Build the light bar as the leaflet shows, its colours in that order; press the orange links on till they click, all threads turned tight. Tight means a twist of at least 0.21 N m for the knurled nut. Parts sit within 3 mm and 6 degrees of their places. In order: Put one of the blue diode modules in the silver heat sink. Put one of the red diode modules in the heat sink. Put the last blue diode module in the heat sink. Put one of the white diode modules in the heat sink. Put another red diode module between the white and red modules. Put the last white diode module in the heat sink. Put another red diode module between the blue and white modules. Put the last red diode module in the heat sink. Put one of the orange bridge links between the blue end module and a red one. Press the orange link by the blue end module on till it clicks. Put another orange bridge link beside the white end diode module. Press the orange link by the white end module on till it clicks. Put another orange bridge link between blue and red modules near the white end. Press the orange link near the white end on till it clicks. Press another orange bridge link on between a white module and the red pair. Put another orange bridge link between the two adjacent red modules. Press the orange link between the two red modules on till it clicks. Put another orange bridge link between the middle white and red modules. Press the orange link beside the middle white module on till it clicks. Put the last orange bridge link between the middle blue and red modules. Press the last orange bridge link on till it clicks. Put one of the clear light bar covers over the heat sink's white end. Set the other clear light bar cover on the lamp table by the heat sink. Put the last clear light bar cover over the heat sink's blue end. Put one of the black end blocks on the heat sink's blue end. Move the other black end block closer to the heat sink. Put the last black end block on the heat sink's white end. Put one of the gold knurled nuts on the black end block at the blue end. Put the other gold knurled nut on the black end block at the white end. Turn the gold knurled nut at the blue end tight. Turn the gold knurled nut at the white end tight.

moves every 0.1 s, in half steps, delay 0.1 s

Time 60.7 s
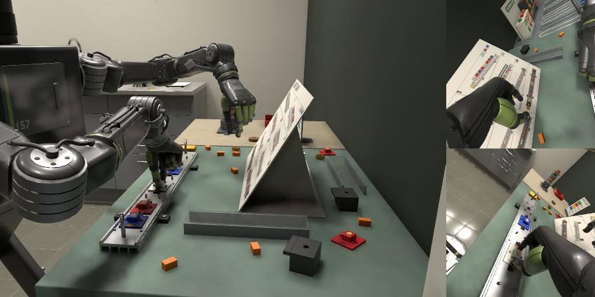C515 R459579463500600500518500598008t515531624i515563625m506545563r490542556l478542551e439543366 L508552487500600500451500587014t515474625i515432625m507457574r490460566l478461560e448519563

R496492499t501494500i500505500m500500502r500499501l500499501 L498422499
R498482499i500505500m500500504r500497503l500500503 L498424499
R498470499i500502500m500500506r500498506l501498505 L496444499
R498460496t499500500m500500506l500499503 L496464499
R498436485500502500500r500500503l501498505
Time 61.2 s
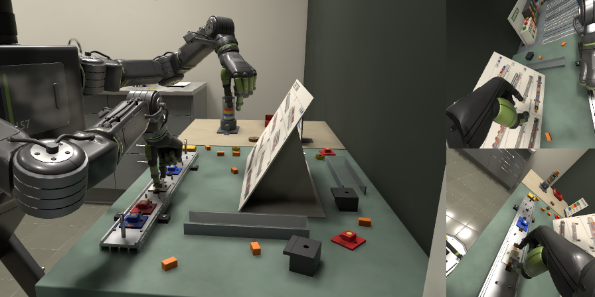C515 R459575463500600500518500598017t515525624i515569625m506545568r490540561l478540555e440541366 L508535487500600499451500587014t515473625i515432625m507457574r490460566l478461560e453518560

R496414465500506500500t500501500r500500502 L498494499
R494416434500508500500m500500502r500500502
R494434404500510500500r500500502l500500502
R492456387500512500500m500500502r500500502l500500501
R492474381500512500500
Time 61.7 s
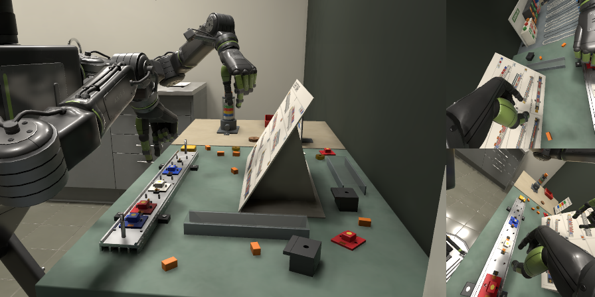C515 R458556446500600500525500597016t515525624i515569625m507544572r490540564l479539559e437532355 L508534487500600499451500587014t515473625i515432625m507457574r490460566l478461560e453518559

R492486381499512502500m500500501r500500501
R492494379499512502500m500499501
R493498377500512500500
R492500376500514500500m500499501e406494428
R490498377499514502500
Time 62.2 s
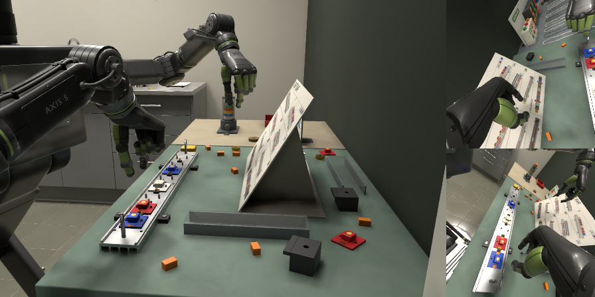C515 R457554416500600500535499594016t515525624i515568625m507544573r490540566l479539560e417532330 L508534487500600499451500587014t515473625i515432625m507457574r490460566l478461560e453518559

R490498377499512502500
R492500379499510502500
R492500381499510502500
R491502386498510499500
R492506397498508499500
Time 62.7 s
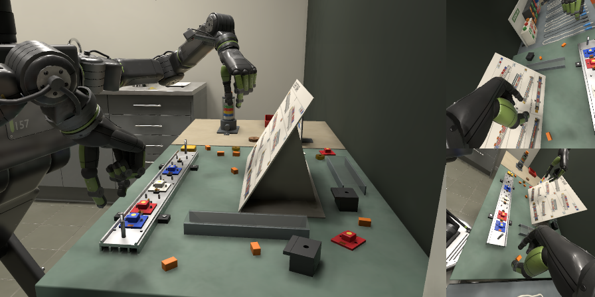C515 R455554379500600500547500588015t515525624i515568625m507543574r490540566l479539560e390530317 L508534487500600499451500587014t515473625i515432625m507457574r490460566l478461560e453517560

R495512427499506502500
R496514462
R498510485
hold
hold
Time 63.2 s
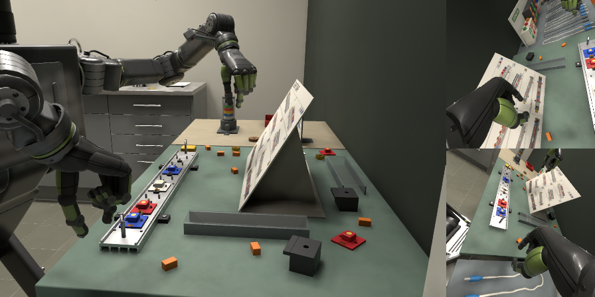C515 R454557365500600500550500587015t515525624i515568625m507543574r490540566l479539560e379529314 L508534487500600500451500587014t515473625i515432625m507457574r490460566l478461560e453517559

hold
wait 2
R499498502
L499498502
hold
hold
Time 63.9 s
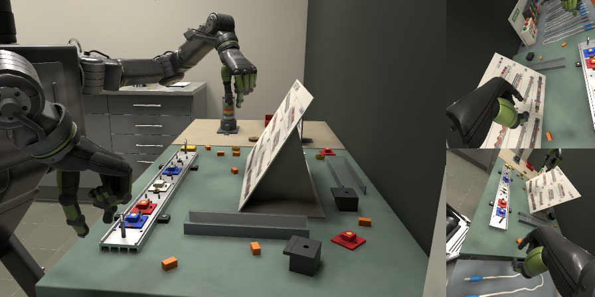C515 R454557366500600500550501587015t515525624i515568625m507543574r490540566l479539560e379529314 L508534487500600500451500587014t515473625i515432625m507457574r490460566l478461560e453517559

hold
B503502504
B512510514
R502500501 B524520528
B534528540
B540534548
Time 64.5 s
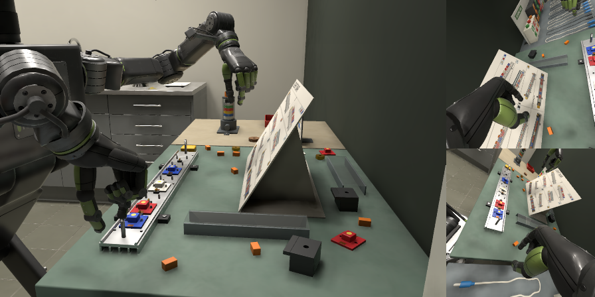C515 R462556370501600500546500589015t515525624i515568625m507543574r490540566l479539560e391529317 L510533494501600500447500585014t515473625i515432625m507457574r490460566l478461560e454517565

B541536549
B537532545
L489492498501500498500 B530526537
B520517525
B507506510
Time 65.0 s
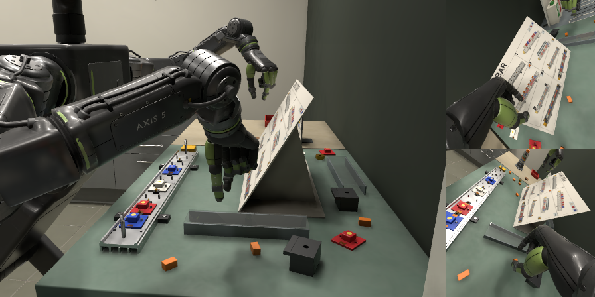C515 R502557398499600499530501595015t515525624i515568625m507543574r490540566l479539560e438529331 L528535529499600499433500574014t515473625i515432625m507457574r490460566l478461560e458517587

hold
hold
hold
hold
hold
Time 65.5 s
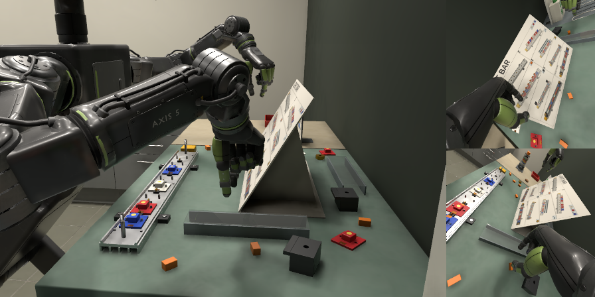C515 R502556399500600500529500596015t515525624i515568625m507543574r490540566l479539560e442529333 L526533530500600500432500573014t515473625i515432625m507457574r490460566l478461560e458517589

hold
hold
hold
hold
L508498509500494500500
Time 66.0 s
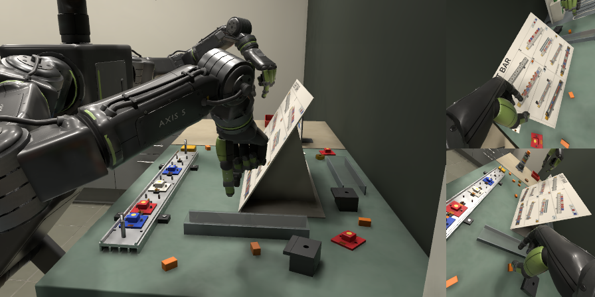C515 R504557400500600499529501596015t515525624i515568625m507543574r490540566l479539560e443529333 L527534531500600500432500573014t515473625i515432625m507457574r490460566l478461560e458517589

L519498524500486500500
L536496544500474500500
L554496563500462500500
L572504563500456503500
L584512555503456503500
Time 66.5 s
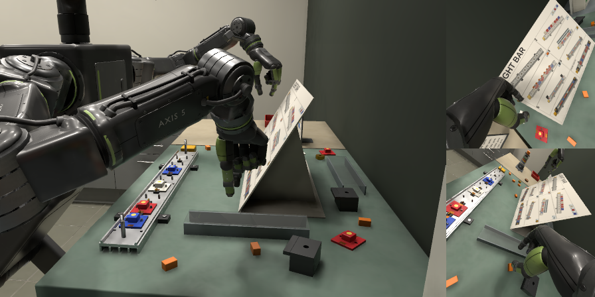C515 R504557400500600500529500596015t515525624i515568625m507543574r490540566l479539560e443529333 L536534541499600500419500559014t515473625i515432625m507457574r490460566l478461560e459517588

L598522540505456504500
L604532524505460504500
L606542513505462504500
L605548507505464504500
L604554503505468504500e574500434
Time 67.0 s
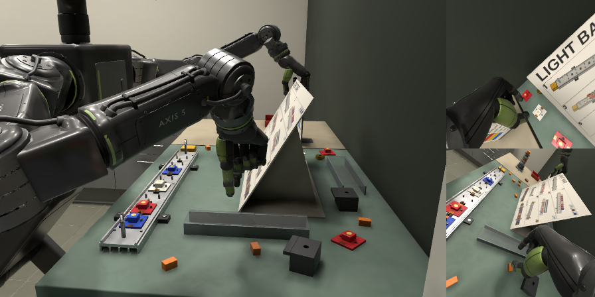C515 R504557400500600499529501596015t515525624i515568625m507543574r490540566l479539560e443529333 L562542551494600501403494523014t515473625i515432625m507457574r490460566l478461560e476520578

L598562501503472503500e572504427
L588574500501476498500e559516429
L574588498501482496500e545524436
L545596500501494490500e518538468
L517596502499504483500e490550505
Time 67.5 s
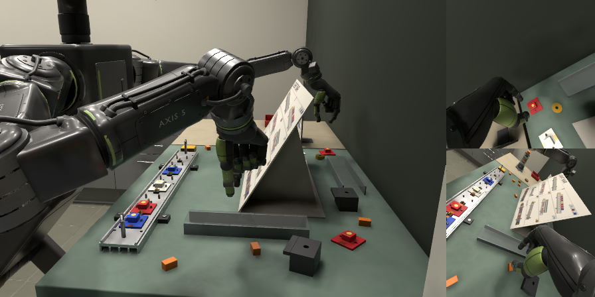C515 R504557400500600499529501596015t515525624i515568625m507543574r490540566l479539560e443529333 L585559552491600501400491500014t515473625i515432625m507457574r490460566l478461560e493523559

L502574504498506485500
L496544502
L496516499500502497500
L497504497
hold
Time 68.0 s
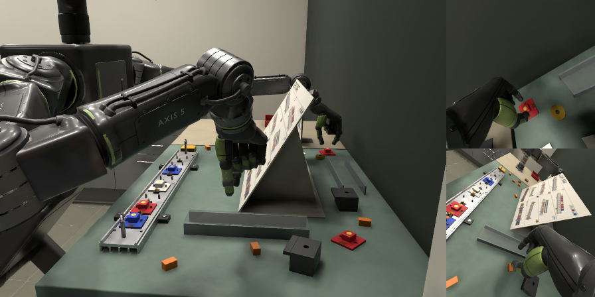C515 R504557400500600499529501596015t515525624i515568625m507543574r490540566l479539560e443529333 L590578553499600500400499502014t515473625i515432625m507457574r490460566l478461560e491532561

hold
L499500502
L499504507498498499500
L501510508
L499518510
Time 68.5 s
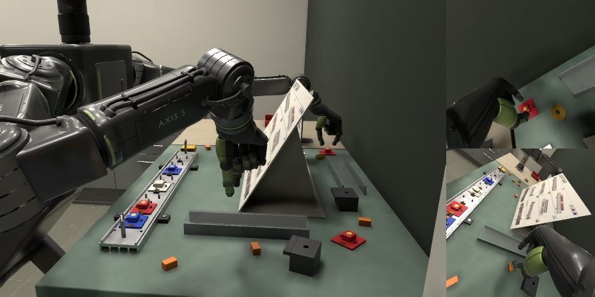C515 R504557400500600500529500596015t515525624i515568625m507543574r490540566l479539560e443529333 L590579553500600500400500501014t515473625i515432625m507457574r490460566l478461560e491532561

L499522504501500498500
L497522500
L498516499
L498510499
hold
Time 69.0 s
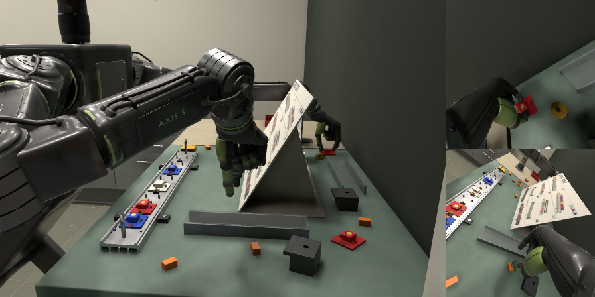C515 R504557400500600500529500596015t515525624i515568625m507543574r490540566l479539560e443529333 L590585555501600500400501501014t515473625i515432625m507457574r490460566l478461560e490535560

hold
L497496500499500502500t500494500i500504500
L497492500
Li500505500
Lt500495500i500505500
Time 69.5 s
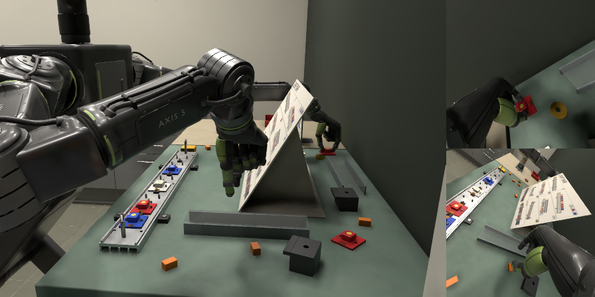C515 R504557400500600500529500596015t515525624i515568625m507543574r490540566l479539560e443529333 L590585555500600499400500501008t515469625i515435625m507457574r490460566l478461560e491535560

L497494500t501493498i501506498
Lt502481493i503518494m500500498r500500497l501499498
Lt504470486i506528487m500500497
Lt504468485i506531485m500500497r500500497l501500497
Li506532485m500500497r500500497l501500498
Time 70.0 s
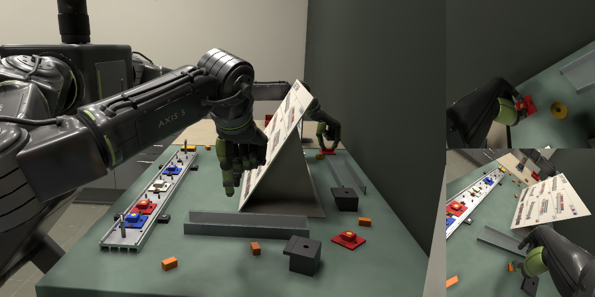C515 R504557400500600500529500596015t515525624i515568625m507543574r490540566l479539560e443529333 L590584555500600500400500501004t515466624i515437625m507456572r490460564l479460558e491535560

Lm500500497r500500497l501500498
L497496500m500500497r500500497l500500498
L497484500m500500497r500500497l500500498
L500468497502500501500
L507446483500506506500m500500497r500499497l500499498
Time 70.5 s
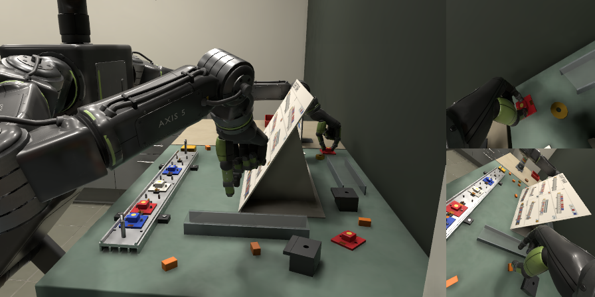C515 R504557400500600500529501596015t515525624i515568625m507543574r490540566l479539560e443529333 L590583555500600500400500501003t515465624i516437625m507456568r490460560l479460555e491534560

L512426465501514508500
L511412457502518510500m500500497r500499498l500499498
L504408456502522510500
L493408457502524507500
L485408460502526504500m500499499r500499499l500499499
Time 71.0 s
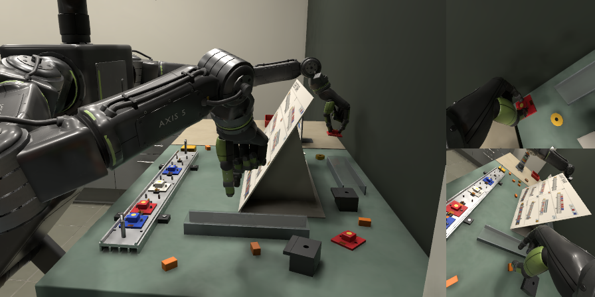C515 R504557400500600500529501596015t515525624i515568625m507543574r490540566l479539560e443529333 L593564546493600501401492514003t515465624i516437625m507456563r490459557l478459552e498523552

L476410460500530503500
L472410459500532503500
L466414460500534503500
L462416459499536502500e504456493
L459418459499536502500
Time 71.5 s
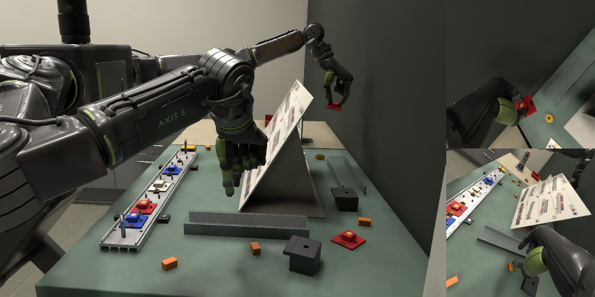C515 R504557400500600500529500596015t515525624i515568625m507543574r490540566l479539560e443529333 L587540535490599504410489541004t515465624i516437625m507455563r490458556l478458551e500512548

L453422459499538502500
L449428458498540499500
L445434457498540499500
L439442457497542500500
L432450456499544502500
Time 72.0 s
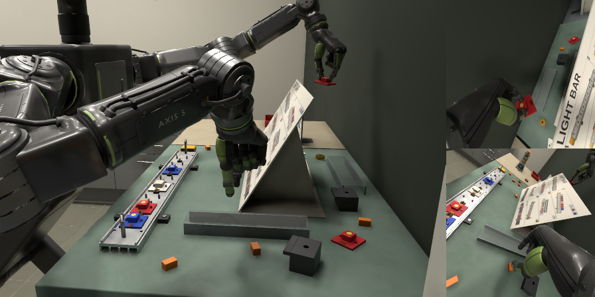C515 R504557400500600500529500596015t515525624i515568625m507543574r490540566l479539560e443529333 L575519523493600506431490571004t515465624i516437625m507455563r490458556l478458551e499504548

L425464455497544500500
L420478454497544500500
L418492457497544500500e493518520
L418500457497542500500e488512526
L416512459497542500500e488516526
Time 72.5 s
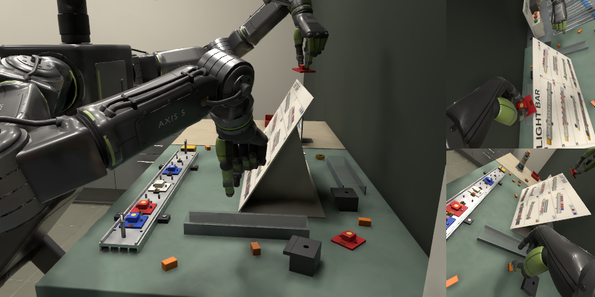C515 R504557400500600500529500596015t515525624i515568625m507543574r490540566l479539560e443529333 L557511511496600507463492592004t515465624i516437625m507455563r490458556l478458551e498506552

L416520459497542500500e491528519
L419526459496544502500e495534512
L421530457496544502500t505470486r499499500e499530507
Re500500500 L423534457497540503500e500532503
L423538457497540503500
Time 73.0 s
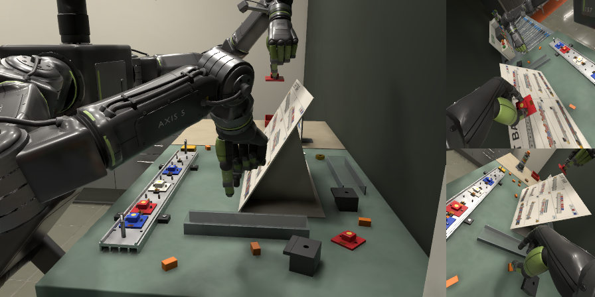C515 R504557400500600500529500596015t515525624i515568625m507543574r490540566l479539560e443528333 L535516499500600506504494600004t515465624i516437625m507455563r490458556l478458551e495512557

L425544458497542503500
L425540458497542500500
L428544458497540500500
L428546458497540503500
L428548458497542503500
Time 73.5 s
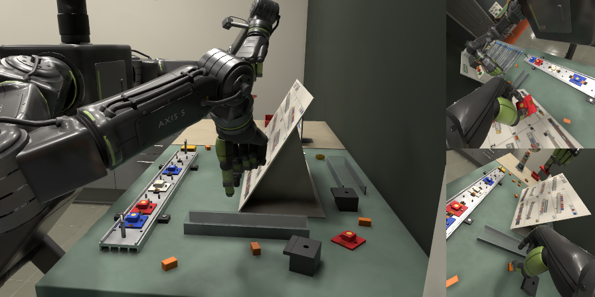C515 R504557400500600500529500596015t515525624i515568625m507543574r490540566l479539560e443529333 L513528486502600504546496589004t515465624i516437625m507455563r489457556l478458551e496522555

L431546458499542502500
L432546459499540502500
L432548459499540502500
L433550458499540502500
L435550459499540502500
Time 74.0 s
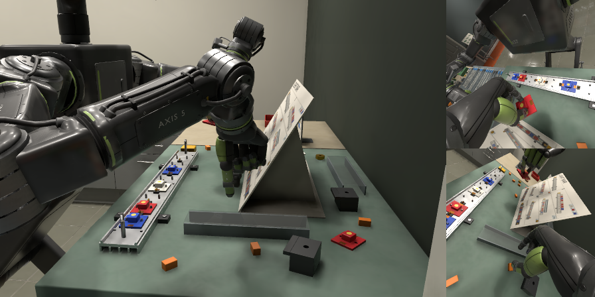C515 R504557400500600500529500596015t515525624i515568625m507543574r490540566l479539560e443529333 L494541474501600502577498564004t515465624i516437625m507455563r489457556l478458551e499531546

L435550459499542502500e511530445
L435550459499542502500e509528441
L433552458499542502500e507528437
L436552457497540500500e507512440
L438552459497540500500e506510439
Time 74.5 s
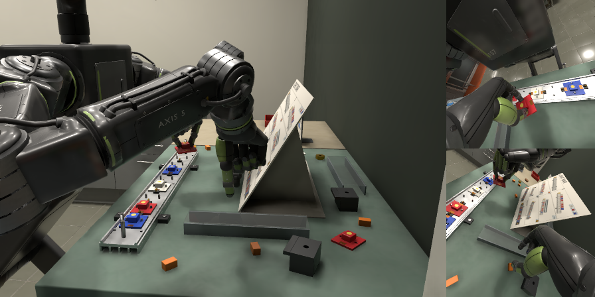C515 R504557400500600500529500596015t515525624i515568625m507543574r490540566l479539560e443529333 L476556461501600501596499529004t515465624i516437625m507455563r489457556l478458551e502540530

L438552459500540500500e505506433
L439550460500538500500e502504430
L445546465499534502500e497508434
L466536481499522502500
L485526492
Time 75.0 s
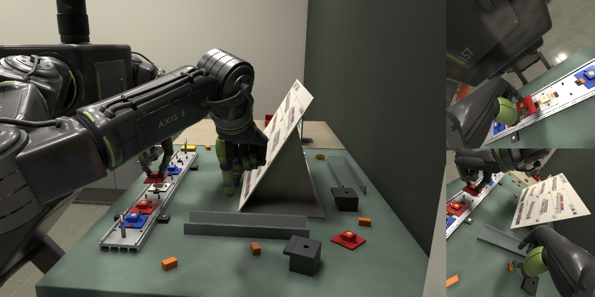C515 R504557400500600500529500596015t515525624i515568625m507543574r490540566l479539560e443529333 L459571450500600501600500492004t515465624i516437625m507455563r489457556l478458551e503542511

L496512502
hold
hold
hold
L499498502500502500500
